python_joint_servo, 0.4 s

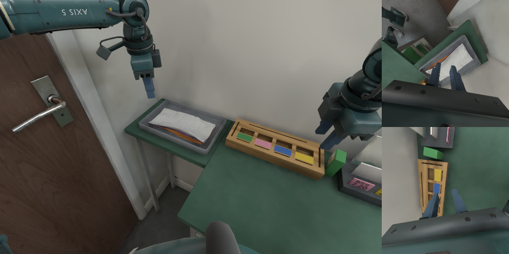R joints 85 57 -70 115 -99 102 147, 446 -263 184, 20 -8 -98, -98 3 -20, 32. L joints 117 34 -114 81 -70 81 151, 548 193 214, 10 -2 -99, 95 31 9, 23. Torso joints 346. Base. Head 8 42. Camera 112 12 480, 74 10 -67, 14 -99 0
right.servo_j([1.475, 1.003, -1.229, 2.008, -1.722, 1.784, 2.558])
right.gripper.move(0.032)
left.servo_j([2.040, 0.585, -1.986, 1.416, -1.216, 1.412, 2.630])
left.gripper.move(0.023)
torso.move(0.346)
base.move(0.000, 0.000, 0.000)
head.move(0.139, 0.732)

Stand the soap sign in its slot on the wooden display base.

right.servo_j([1.475, 1.005, -1.230, 2.008, -1.722, 1.784, 2.557])
left.servo_j([2.041, 0.583, -1.986, 1.417, -1.216, 1.414, 2.631])
base.move(-0.002, -0.010, -0.025)
head.move(0.136, 0.732)
